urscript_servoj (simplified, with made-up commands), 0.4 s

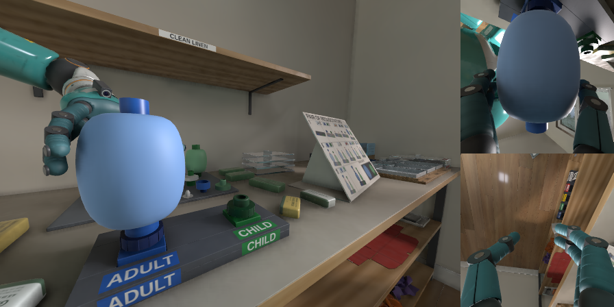R joints 113 101 -78 121 104 -85 -11, 431 -337 127, 0 0 -100, 55 84 0, 56, tips 0 -37 146, 12 36 147, -12 36 147. L joints 94 110 -76 122 -20 64 -5, 352 209 166, -22 -81 -54, 96 -27 1, 126, tips 0 76 146, 12 -74 146, -12 -74 147. Torso joints 359. Base. Camera 181 24 183, 96 26 -11, 26 -97 0
right: servoj([1.9717, 1.7606, -1.3674, 2.1069, 1.8106, -1.4885, -0.1993])
right: rq_move(141)
right: set_thumb([0.000, -0.037, 0.146])
right: set_index([0.012, 0.036, 0.147])
right: set_middle([-0.012, 0.036, 0.147])
left: servoj([1.6482, 1.9114, -1.3185, 2.1329, -0.3472, 1.1141, -0.0883])
left: rq_move(0)
left: set_thumb([0.000, 0.076, 0.146])
left: set_index([0.012, -0.074, 0.146])
left: set_middle([-0.012, -0.074, 0.147])
set_torso([0.359])
set_base([0.000, 0.000, 0.0000])

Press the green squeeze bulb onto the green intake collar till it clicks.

left: servoj([1.6561, 1.9540, -1.2845, 1.9826, -0.3049, 1.2904, -0.1117])
left: set_middle([-0.012, -0.073, 0.147])
